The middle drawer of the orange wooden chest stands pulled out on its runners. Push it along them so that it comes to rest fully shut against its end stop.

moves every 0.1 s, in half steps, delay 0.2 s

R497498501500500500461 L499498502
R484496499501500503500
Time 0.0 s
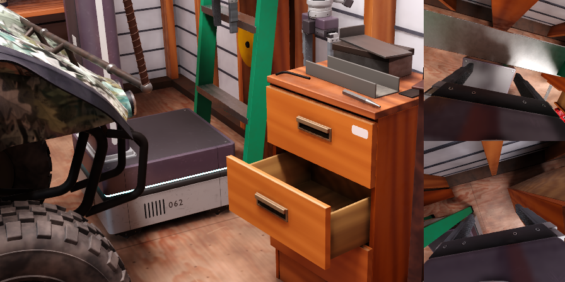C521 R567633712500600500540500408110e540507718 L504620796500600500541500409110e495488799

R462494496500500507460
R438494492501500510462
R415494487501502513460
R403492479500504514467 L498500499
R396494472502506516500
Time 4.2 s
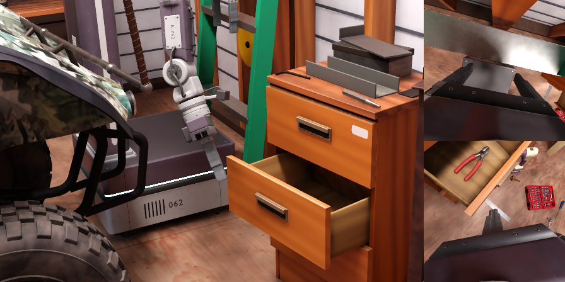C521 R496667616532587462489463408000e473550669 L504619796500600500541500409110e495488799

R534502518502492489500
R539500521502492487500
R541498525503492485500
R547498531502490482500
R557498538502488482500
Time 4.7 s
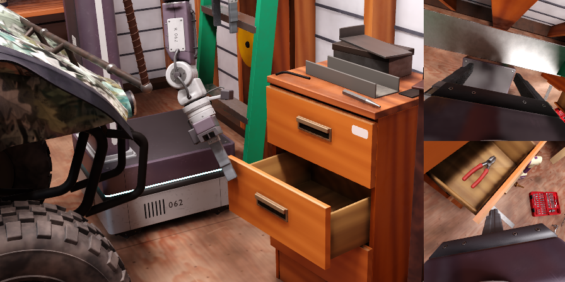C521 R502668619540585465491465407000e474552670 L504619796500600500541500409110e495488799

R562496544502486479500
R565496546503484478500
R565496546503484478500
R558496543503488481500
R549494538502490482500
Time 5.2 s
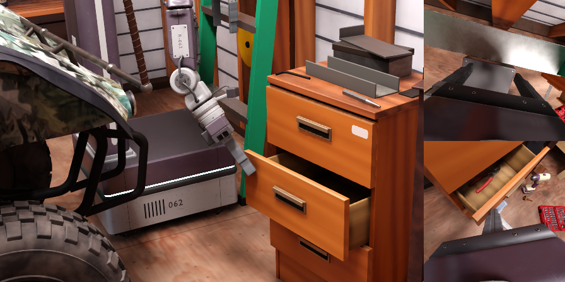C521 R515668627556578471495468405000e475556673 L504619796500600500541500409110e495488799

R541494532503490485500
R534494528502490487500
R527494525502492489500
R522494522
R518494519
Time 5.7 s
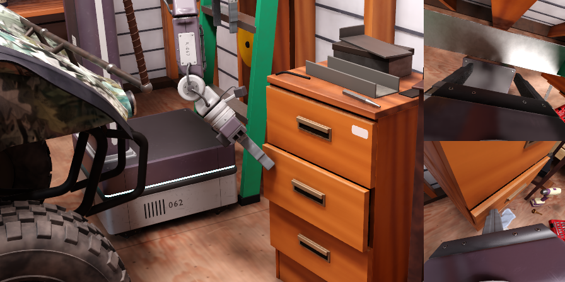C521 R527668635568570477498470405000e477563677 L504619796500600500541500409110e495488799

R515494517
R510494514501496496500
hold
hold
R495494504501500503500
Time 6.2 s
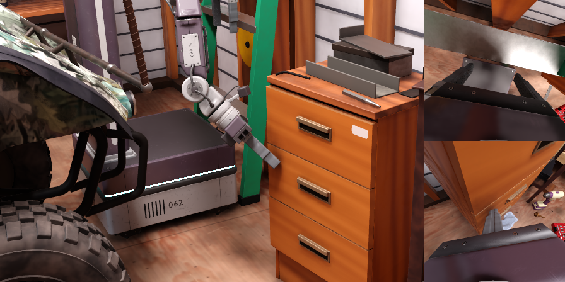C521 R530668636570568478499470405000e478564678 L504619796500600500541500409110e495488799

R483494496502504508540
R461494483500508514540
R441492470497512519540
R426492463497514522540
R420490461498514521540 L499498502
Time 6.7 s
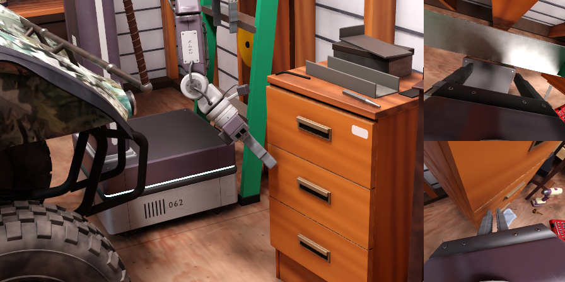C521 R526668635565572476498470405028e478559675 L504620796500600500541500409110e495488799

R426488463498510518540
R435490468499508516530
R447492474499508512500
R463492483499506509500
R481496492
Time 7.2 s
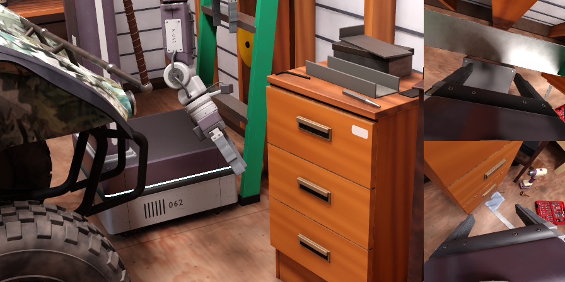C521 R506666625548581468493467406110e472551669 L503619796500600500541500409110e495488799

hold
R498498499 L500500500
hold
hold
hold
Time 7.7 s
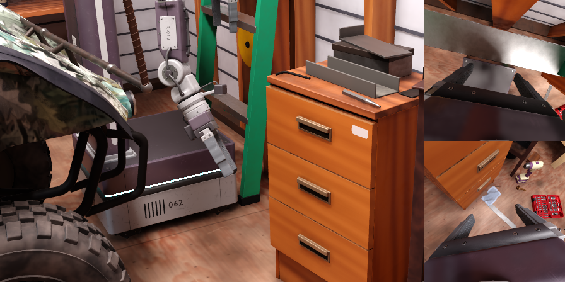C521 R501665622544583467492467406110e471549668 L503619796500600500541500409110e495488799

hold
hold
hold
hold
hold
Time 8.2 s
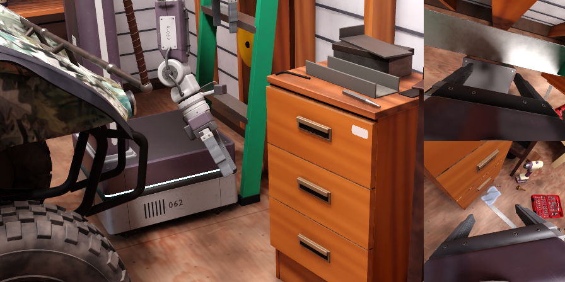C521 R501665622544583467492466406110e471549668 L503619796500600500541500409110e495488799

hold
hold
hold
hold
hold
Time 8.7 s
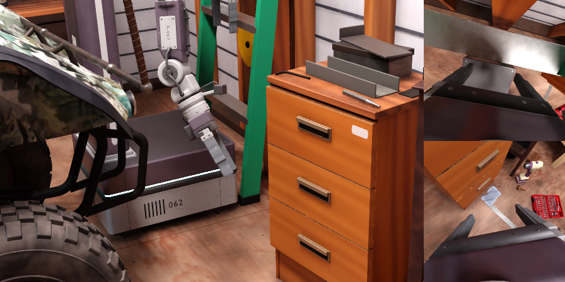C521 R501665622544583467492466406110e471549668 L503619796500600500541500409110e495488799

done
